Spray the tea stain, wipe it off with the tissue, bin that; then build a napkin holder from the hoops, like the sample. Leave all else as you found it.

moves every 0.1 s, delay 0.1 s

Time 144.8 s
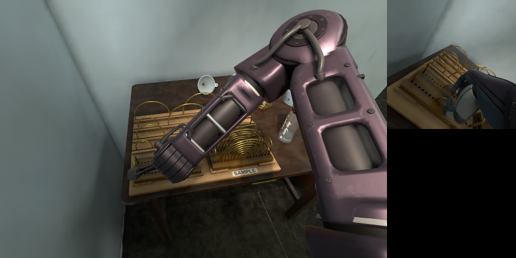C545 R483608323491599506481492598005t515527591i515553591m505537561r492533553l482533549e544528317 E488546

R468492533500500502500l500500501e486500500
R467494534500500503500e485505502
R467494533500500503500r500501501e488518506
R469496531e492529509
R479506521500500502500r500500501e494529508
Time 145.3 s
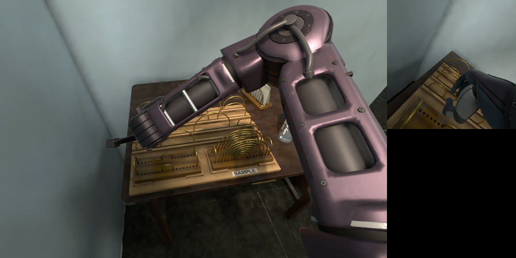C545 R468603339488599506481492598005t515527591i515553591m505536562r492533555l482533550e537529317 E488546

R490515510e495521505
R497515502
R499510499
R500505499
hold
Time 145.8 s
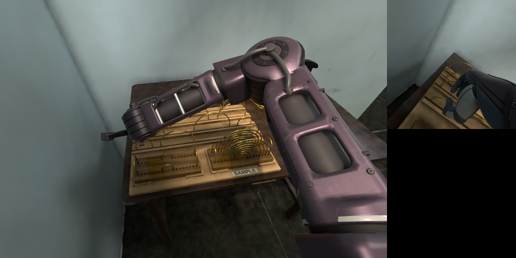C545 R462608345487599506482492598005t515527591i515553591m505536562r492534556l482533550e535538320 E488546

hold
hold
R500504499501500500500
R500509499
R500509499
R500505499t500504500i501495501
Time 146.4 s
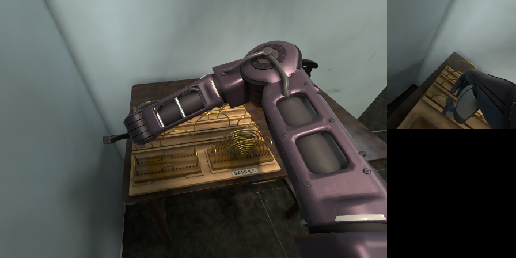C545 R463610345487599506482491598005t515527591i515553591m505536562r492534556l482533550e535540320 E488546

R500502499
R500501499t500504500i501495500
Rt500503500i501494500
Rt500503500i500494499
hold
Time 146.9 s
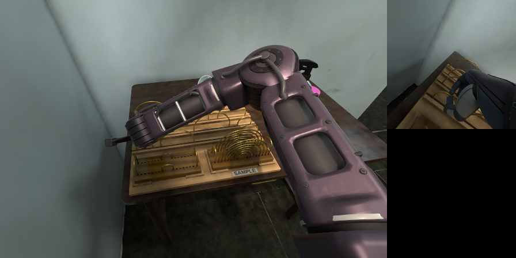C545 R463612345486599506482491598000t515531591i516547592m505536562r492534556l482533550e535541320 E488546

Rt500501498i500498498
Rt501506496i502494496m500500498r500500498l500500498
Rt501510493i502490493m500500497
Rt502511493i502490493r500500497l501500498
Rt501511494i501490493m500500497l501500498
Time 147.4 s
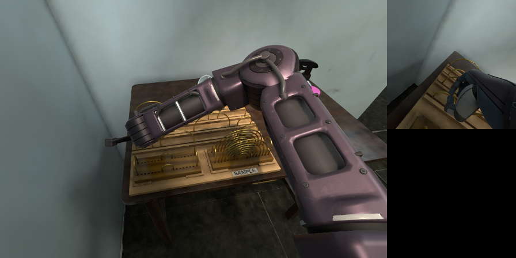C545 R463612345486599506482491598000t515532590i517544591m505536560r492534554l482533549e535541320 E488546

R499498499i501490494m500500497r500500498
R499495499r500500498l500500498
R500484498t502510495m500500497r500500498l500500498
R503474496
R517472488m500500498r500500498l500500498e519478496
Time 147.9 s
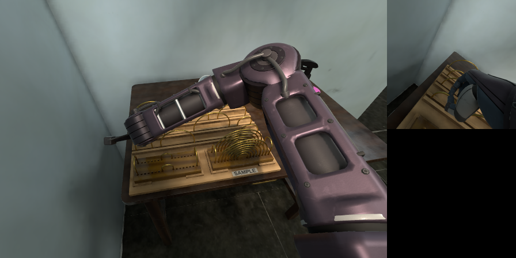C545 R463609344486599506482491598000t514533590i517543591m505536556r492533551l482533546e535540320 E488546

R532476480e531476494
R542483473m500501498r500501498l500501498e539481493
R543490472e540488493
R530503480e526499497
R514514491e510508501
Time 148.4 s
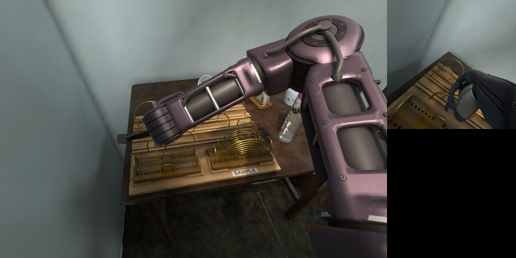C545 R478599335486599507482491598000t514533590i517543591m505537553r492534549l482534544e551530317 E488546

R503516497r499501499l500501499
R500510499
R500504499
R500502499
hold
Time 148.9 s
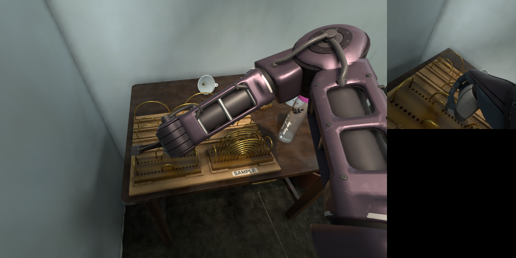C545 R482604333486599506482491598000t514533590i517543591m505538553r491535548l482535543e553533318 E488546

Rt503511494r500501499
hold
hold
R499502499501501497500e491495500
R499504499501503495500e484492500
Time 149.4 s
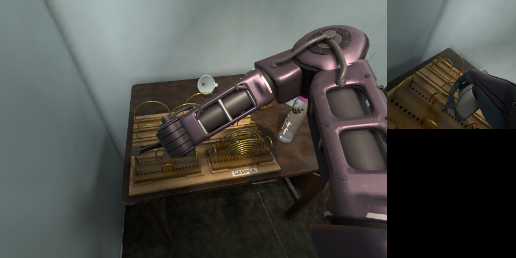C545 R482604333486599506482491598000t514533590i517543591m505538553r491536547l482535542e553534318 E488546

R499504500500503496500e485491499
R499503500500502498500e491493499
R500502499
R500503499
R499503499
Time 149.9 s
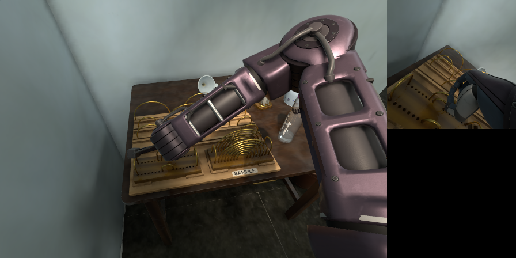C545 R483606333492599508485491598000t514533590i517543591m505538553r491536547l482535542e548531318 E488546

R499503499
hold
hold
R499500499
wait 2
R499503499
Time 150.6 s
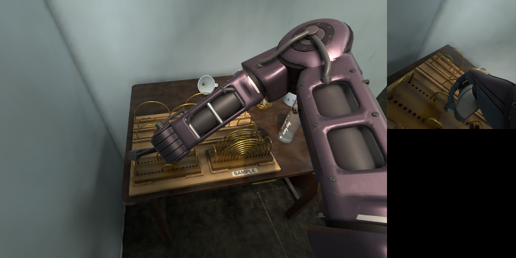C545 R482608333492599507485491598000t514533590i517543591m505538553r491536547l482535542e547532318 E488546

R499506499
R500506499
R500505499t503508496i501493496
Rt501503499i500497499
Rt500499500i500501500
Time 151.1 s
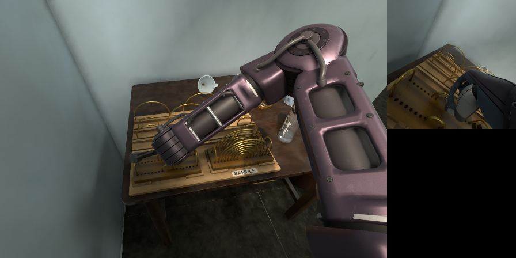C545 R483610333492599507485491598000t514533590i516543591m505538553r491536547l482535542e547533319 E488546

R499501500t500497500i501503500
Rt500495500i500505500
Rt500493501i499508500m500499504r500500503l501498502
Rm500500505r500499503l500499504
Rt500498500i499504500m500500506r500498506
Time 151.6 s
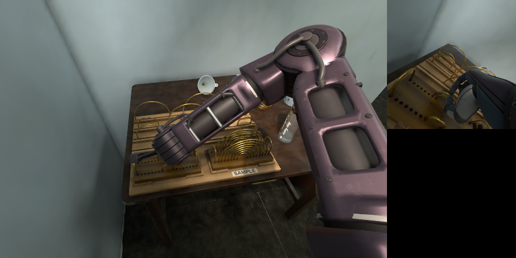C545 R483610333492599507485491598002t515528590i516549591m505537554r491536547l482534543e547534319 E488546

R499497499t500501500m500500505r500499503l500499505
R500486499m500500504
R503476501r500500502l501499503e509481493
R517476510501499500500m500500502e525482491
R533482519502499501500e542489489
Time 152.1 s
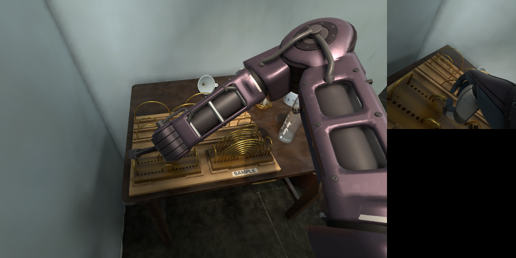C545 R483605333492599508485491598005t514527590i515553591m505537561r492534552l482532549e549530317 E488546

R543490525r500500502e552500488
R546496527502500501500e557514487
R546498527502499501500e558523484
R547499527503499502500e553523480
R547498528e547518477
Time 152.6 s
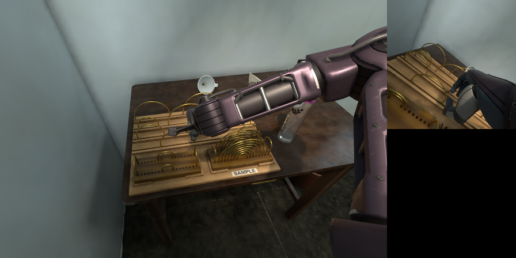C545 R503600346490599510483488598005t514527590i515553592m505537562r492534555l482532550e574532311 E488546

R547498527503500501500e542519476
R547498528503500501500e536517476
R546499527503500501500
R546498528502499501500e525514479
R546498527502499501500
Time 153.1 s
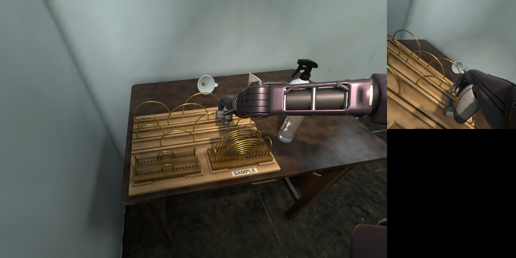C545 R528599361487598515483483597005t514527590i515553592m505537562r492534555l482532550e594541299 E488546

R546501527503500501500
R542506524503500501500
R526515515
R510522506e501515501
R500519501e499512503
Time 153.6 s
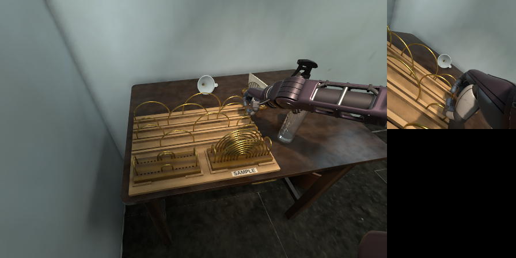C545 R549602374484597518482480596005t514527590i515553592m505537562r492534555l482532550e601546293 E488546

R499511499
R499504499
R499502499
hold
hold
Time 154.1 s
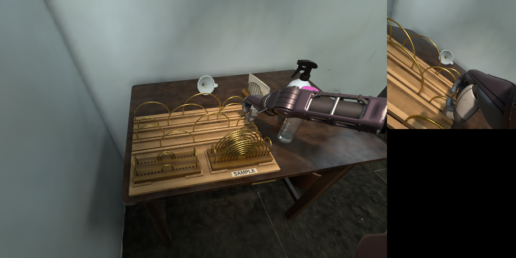C545 R549609374485597518482480596005t514527590i515553592m505537562r492534555l482532550e601550294 E488546

R500504499
R501509498500500501500
R500509498
R500505499t500504500i500495500
R499502499
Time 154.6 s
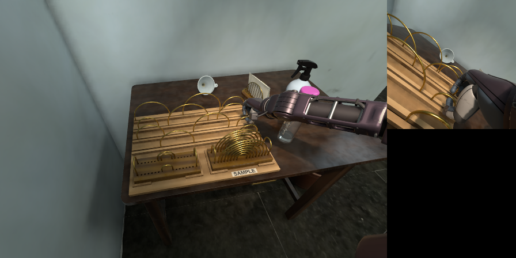C545 R549612374484597518483479596005t514527590i515553592m505537562r492534555l482532550e601551294 E488546

R499501499t500504500i500495500
Rt500503500i501495500
Ri501495500
Rt500503500i501495500
Rt500500499i500498499
